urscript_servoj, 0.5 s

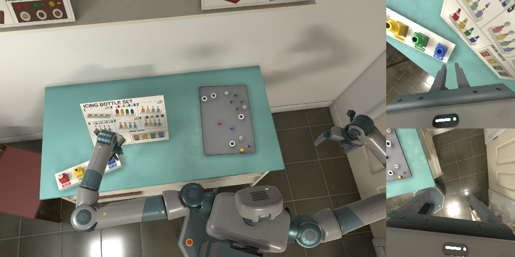R joints 115 58 -86 116 -67 107 -118, 480 -319 320, 0 0 -100, 0 -100 0, 128. L joints 82 121 -82 119 -87 90 -108, 213 671 134, -1 1 -100, 96 -27 -1, 27. Torso joints 647. Base. Camera -121 212 1659, 36 8 -93, 27 -96 2
servoj([2.0025, 1.0123, -1.4973, 2.0168, -1.1615, 1.8598, -2.0681]) # right
rq_move(0) # right
servoj([1.4334, 2.1172, -1.4238, 2.0771, -1.5100, 1.5659, -1.8774]) # left
rq_move(201) # left
set_torso([0.647])
set_base([0.000, 0.000, 0.0000])

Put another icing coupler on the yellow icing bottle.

servoj([2.0032, 1.0127, -1.4966, 2.0168, -1.1605, 1.8600, -2.0682]) # right
servoj([1.4155, 1.8339, -1.3924, 2.3450, -1.5198, 1.5611, -1.4321]) # left
